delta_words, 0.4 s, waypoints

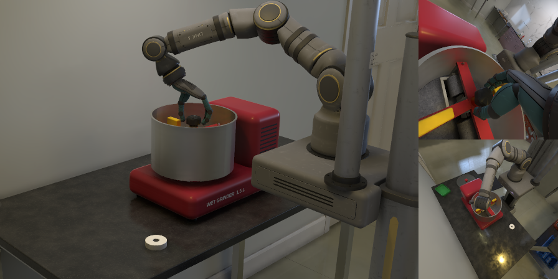R -24 500 1599, 0 100 0, 98 0 -22, 46, tips 13 10 104, 20 68 105, 6 69 105. Base. Camera 731, 1 33 94, 100 -4 0

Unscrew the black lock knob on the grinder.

R down 1 cw 58 close 1t500500500i500501500m500500500 B500500500
